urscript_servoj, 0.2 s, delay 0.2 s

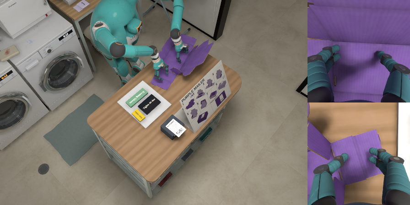R joints 116 60 -120 116 -110 52 14, 491 -198 935, 41 -7 -91, -27 -96 -5, 50, tips 0 -35 145, 12 33 147, -12 32 147. L joints 98 37 -93 90 -104 68 -12, 532 51 901, 31 3 -95, 0 -100 -3, 90, tips 0 54 145, 12 -53 146, -12 -53 146. Torso joints 484. Base. Camera 1010 -1207 2575, -26 41 -87, 88 47 -4
servoj([2.0197, 1.0421, -2.0897, 2.0309, -1.9113, 0.9029, 0.2409]) # right
rq_move(154) # right
set_thumb([0.000, -0.035, 0.145]) # right
set_index([0.012, 0.033, 0.147]) # right
set_middle([-0.012, 0.032, 0.147]) # right
servoj([1.7054, 0.6445, -1.6242, 1.5716, -1.8075, 1.1874, -0.2053]) # left
rq_move(72) # left
set_thumb([0.000, 0.054, 0.145]) # left
set_index([0.012, -0.053, 0.146]) # left
set_middle([-0.012, -0.053, 0.146]) # left
set_torso([0.484])
set_base([0.000, 0.000, 0.0000])

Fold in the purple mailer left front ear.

servoj([2.1624, 0.9898, -2.0591, 2.0645, -1.8131, 0.9330, 0.0224]) # right
rq_move(103) # right
set_thumb([0.000, -0.047, 0.145]) # right
set_index([0.012, 0.046, 0.147]) # right
set_middle([-0.012, 0.045, 0.147]) # right
servoj([1.7803, 0.7571, -1.6342, 1.8788, -1.9350, 1.2479, 0.0249]) # left
rq_move(126) # left
set_thumb([0.000, 0.042, 0.145]) # left
set_index([0.012, -0.037, 0.146]) # left
set_middle([-0.012, -0.037, 0.146]) # left
set_base([0.000, 0.000, -0.0001])
